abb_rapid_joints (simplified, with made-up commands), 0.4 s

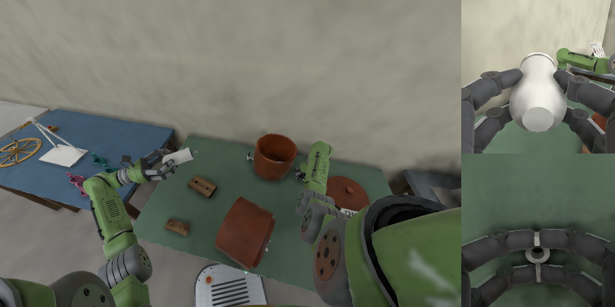R joints 37 36 -5 61 37 -112 -64, 500 -515 4, 0 0 -100, 45 89 0, 0, tips 19 -8 129, 18 7 130, -18 7 130, -18 -8 131. L joints 28 -16 66 49 145 -131 60, 503 146 329, 22 -97 8, -97 -22 3, 26, tips 18 21 145, 18 -21 145, -18 -22 145, -18 22 145. Torso joints 736. Base. Head -10 50. Camera 110 -15 798, 63 -11 -77, -17 -98 0
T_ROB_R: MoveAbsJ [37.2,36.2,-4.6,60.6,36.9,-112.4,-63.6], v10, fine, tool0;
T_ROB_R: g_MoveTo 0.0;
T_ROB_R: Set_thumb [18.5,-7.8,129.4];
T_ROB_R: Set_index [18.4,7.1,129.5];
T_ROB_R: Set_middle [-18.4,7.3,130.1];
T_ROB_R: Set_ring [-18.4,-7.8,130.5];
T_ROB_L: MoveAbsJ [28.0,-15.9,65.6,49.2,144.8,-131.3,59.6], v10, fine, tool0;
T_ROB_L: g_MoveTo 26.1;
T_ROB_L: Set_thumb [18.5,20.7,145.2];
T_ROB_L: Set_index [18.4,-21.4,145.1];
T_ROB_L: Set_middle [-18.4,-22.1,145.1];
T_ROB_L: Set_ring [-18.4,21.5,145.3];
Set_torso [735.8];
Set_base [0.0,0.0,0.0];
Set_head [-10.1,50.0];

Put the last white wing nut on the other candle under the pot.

T_ROB_R: MoveAbsJ [37.3,35.9,-4.2,61.1,37.4,-113.5,-63.1], v10, fine, tool0;
T_ROB_R: Set_thumb [18.5,10.3,114.8];
T_ROB_R: Set_index [18.4,-19.7,106.7];
T_ROB_R: Set_middle [-18.4,-20.0,105.5];
T_ROB_R: Set_ring [-18.4,19.6,105.4];
T_ROB_L: MoveAbsJ [28.0,-15.9,65.6,49.2,144.9,-131.3,59.6], v10, fine, tool0;
T_ROB_L: g_MoveTo 10.8;
T_ROB_L: Set_thumb [16.8,-7.7,131.9];
T_ROB_L: Set_index [22.4,20.6,120.1];
T_ROB_L: Set_middle [-14.4,21.7,117.2];
T_ROB_L: Set_ring [-14.4,-21.5,119.3];
Set_base [0.1,0.0,0.0];
